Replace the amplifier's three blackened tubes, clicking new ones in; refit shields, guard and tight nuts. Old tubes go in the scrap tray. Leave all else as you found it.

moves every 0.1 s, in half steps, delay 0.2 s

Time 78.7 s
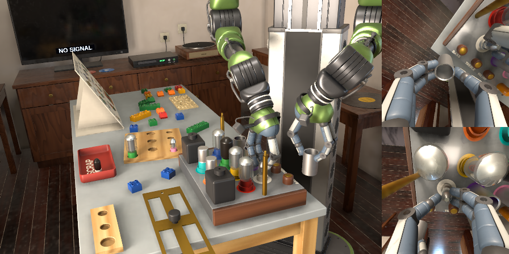C522 R541614469500600500452500588019t500482645i512518646m488518647e526540568 L570608462500600501422499562028t500523645i512478646m488478646e628539524

R462414542500458500500t500493501m500507500 Li500521493m500520492
R438440568500456500500
R420466588502452500500
R410496597500450500500
R411518595500450500500
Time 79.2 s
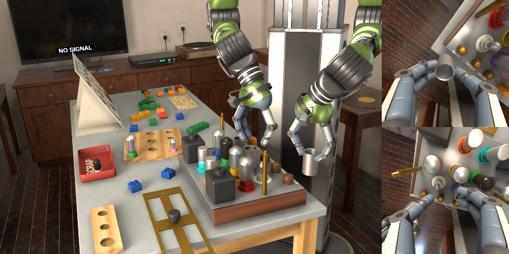C522 R533599477499600500429500571043t500470646i512530646m488530647e527540576 L570608462500600501422499562028t500523645i512478646m488478646e628539524

R431540575500458500500
R456552549500466500500
R479554525
R492548510t500505500i500497501m500496500
R497534505i500496501m500495500
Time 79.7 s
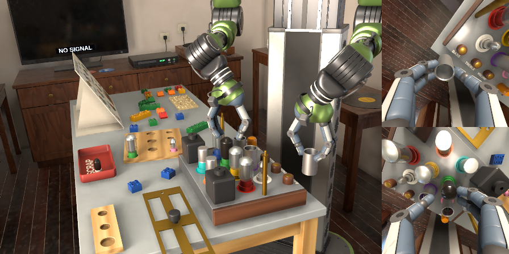C522 R520606491500600499413500549043t500470646i512530646m488530647e530539581 L570608462500600500422500562028t500523645i512478646m488478646e628539524

R499520502t500505500i500496500m500495500
Rt500505500i500495500m500495500
Rt500505500i500494500m500495500
Rt500501500m500495500
Rt500502500i500499500m500499500
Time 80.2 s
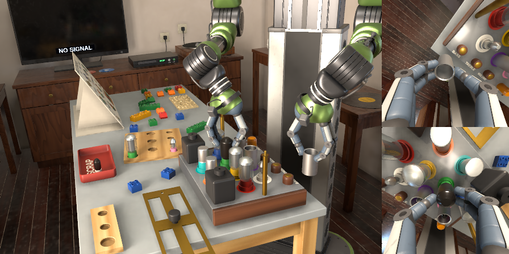C522 R520610491500600499412500548030t500476646i512524647m488523647e530539581 L570608462500600500422500562028t500523645i512478646m488478646e628539524

Rt500515495i500490497m500490497
Rt500528487i500480492m500480492
R500494502t500536480i500472488m500472488
R500480502
R500466502m500472488 L489488507498502500500
R500452502500500500500 L468470512498504500500
R501440504t500533482i500472488 L439450520498508500500
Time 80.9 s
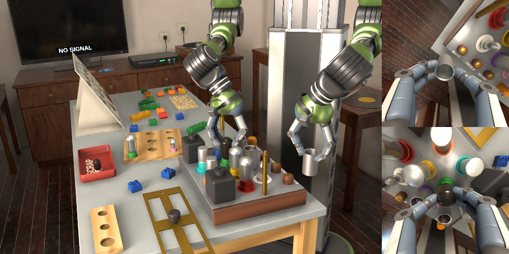C522 R520609491500600500412500548026t500479644i512522646m488522646e530539581 L569608462500600500422500562028t500523645i512478646m488478646e628539524

R500420502500504500500 L413432524500510500500
R500400502500508500500 L396424528500512500500
R497388503500510500500 L384424529500514500500
R480398511502510500500 L392444529500512500500t500474489i500524490m500523490
R449420526502510500500 L411472525502510501500t500470487i500526489m500525489
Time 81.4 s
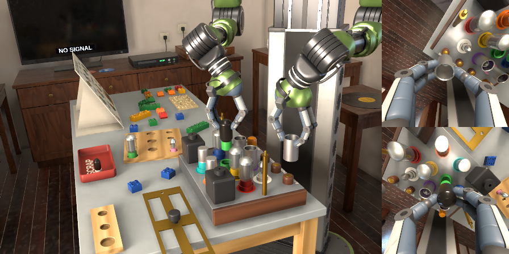C522 R520593491500600499414500550026t500479644i512522646m488522646e531539583 L553596466500600499426501567028t500523645i512479646m488478646e626540517

R417450540500510500500 L441518518502508501500t500467484i500529487m500527487
R389478554500512500500 L468566512500510502500t500472488i500525490m500523490
R374498560500512500500 L487594507500510502500t500477492i500521492m500520493
R367512564500514500500 L499600504500510502500t500476490i500522491m500521491
R363520565500514502500 L502578501500508502500t500472488i500525490m500523490
